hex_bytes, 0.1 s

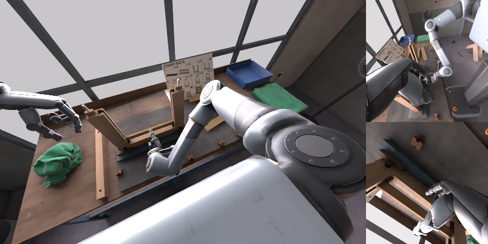R -165 607 325, -40 1 92, 3 100 0, 60, tips 17 -4 124, 28 99 125, 6 45 89, -13 40 67. L -330 301 177, 22 89 -39, -76 -8 -64, 18, tips 17 -22 123, 26 -70 125, 6 -44 75, -13 -41 67. Base. Head -24 55. Camera 743, 0 82 57, 100 0 0

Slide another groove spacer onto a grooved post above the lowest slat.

80080080080080080042A800800800800800800800800800800800800800800800800800800CEE800800800800800800800800800800800800800800800800800
